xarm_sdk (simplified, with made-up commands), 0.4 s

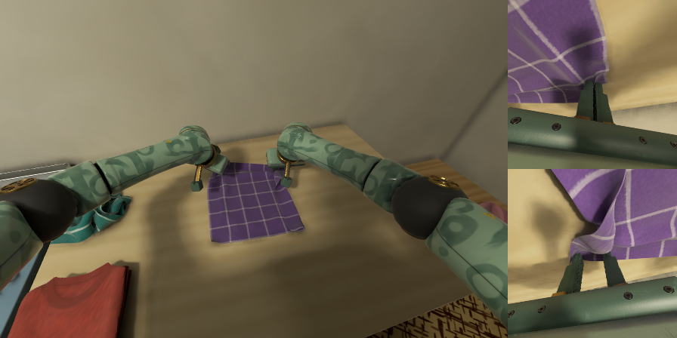R 739 -89 797, 51 6 -86, -11 99 0, 29. L 720 120 802, 52 -10 -85, 38 92 12, 2. Base. Head 0 42. Camera 192 0 1281, 74 0 -67, 0 -100 0
right.set_servo_cartesian([738.9, -88.6, 796.5, -180.0, 30.8, -173.6])
right.set_gripper_position(227)
left.set_servo_cartesian([720.3, 120.4, 801.8, 171.9, 30.8, 153.0])
left.set_gripper_position(14)
base.move(0.0, 0.0, 0.0)
head.move(0.0, 42.0)

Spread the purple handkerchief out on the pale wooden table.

right.set_servo_cartesian([735.9, -90.9, 806.1, -180.0, 30.6, -173.6])
right.set_gripper_position(229)
left.set_servo_cartesian([720.8, 120.3, 801.3, 171.9, 30.8, 153.1])
left.set_gripper_position(0)
base.move(0.3, -0.2, 0.0)
